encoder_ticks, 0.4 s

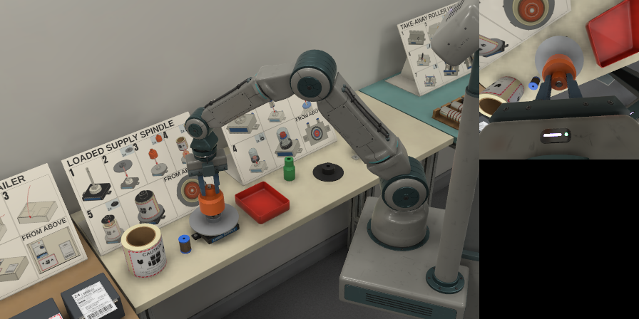R joints -16 31 -12 95 8 55 -123, 588 66 147, 0 1 -100, -83 -55 0, 29. Torso joints 545. Base. Camera -48 1205 1133, 35 -75 -56, -92 -37 -8
1869,2401,1911,3128,2141,2674,647,29,545,0,0,2048

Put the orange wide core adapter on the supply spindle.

1875,2422,1918,3145,2145,2635,644,14,545,0,0,2048
